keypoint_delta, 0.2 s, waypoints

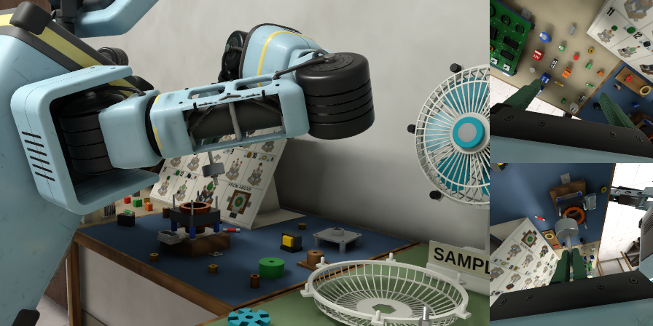R -69 150 1127, -37 84 40, -74 0 -67, 7. L -340 200 1467, 0 100 0, 88 0 -48, 110. Base. Camera 371, 0 17 99, 100 -1 0

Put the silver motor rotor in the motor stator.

R508523495438462508455462513 L500500499500500501500499501 B500500500
